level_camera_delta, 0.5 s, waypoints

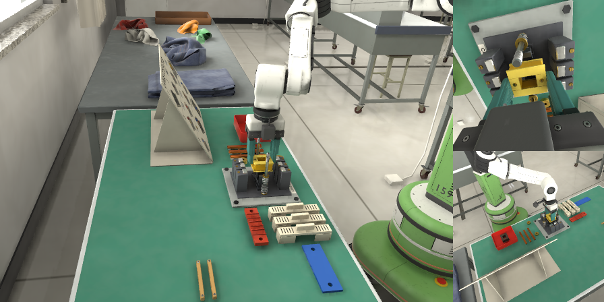R 121 545 939, 0 100 0, -99 0 -15, 54. Base. Camera 639, 2 49 87, 100 -4 0

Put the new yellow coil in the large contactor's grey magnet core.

R499504500500500500490 B500500500
